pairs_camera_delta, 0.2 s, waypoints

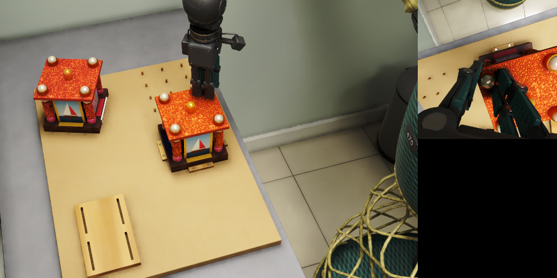R -7 -126 1309, 1 65 76, -28 73 -62, 28. Camera 1077, 0 -65 -76

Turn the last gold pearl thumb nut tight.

position x=+1 y=+1 z=+0 rotation rx=-0.5 ry=-16.8 rz=-19.8
